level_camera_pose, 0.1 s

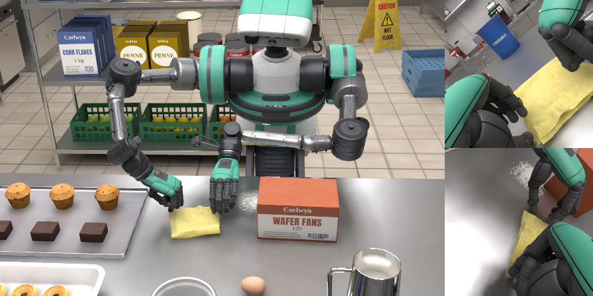R -176 856 1217, -1 100 1, 100 1 1, 0, tips 21 44 80, 18 48 125, 6 44 74, -10 40 66, -23 38 60. L -44 850 1208, -8 92 -39, 17 40 90, 20, tips 15 -29 124, 21 -64 126, 4 -65 126, -13 -64 122, -27 -67 109. Camera 872, -2 48 88, 100 4 0
R456714554499600501600501501000t500500500i500500500m500500500r500500500l500500500 L489712552492592461517540590020t500500500i500500500m500500500r500500500l500500500

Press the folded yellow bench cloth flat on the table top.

R456715554499600501600501501000i500500499 L489713552492592461517540590021l499500500
